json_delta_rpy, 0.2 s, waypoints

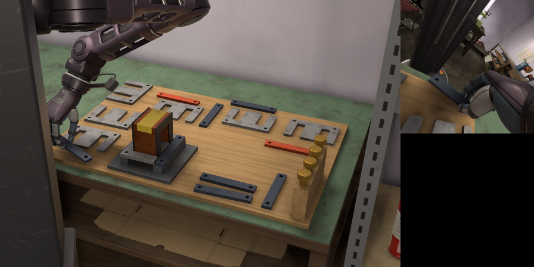R 340 -97 48, 1 3 -100, -64 77 1, 14, tips 13 23 105, 19 50 106, 5 50 105, -8 36 48, -18 35 43. Base. Camera -756 -202 700, 85 -15 -51, -17 -98 1

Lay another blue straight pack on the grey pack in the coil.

{"arm": {"position": {"x": 6.1, "y": -13.8, "z": 4.6}, "rotation": {"roll": -0.9, "pitch": 0.1, "yaw": -4.5}, "grip": 0.01, "thumb": {"thumb_x": 2.5, "thumb_y": 26.2, "thumb_z": -9.6}, "index": {"index_x": -1.6, "index_y": -11.5, "index_z": -4.3}, "middle": {"middle_x": 0.0, "middle_y": -11.0, "middle_z": -6.0}, "ring": {"ring_x": -0.1, "ring_y": 0.1, "ring_z": -0.3}, "little": {"little_x": 0.0, "little_y": 0.0, "little_z": -1.0}}, "base": {"forward": -0.1, "left": 0.0, "turn_left": 0.0}}
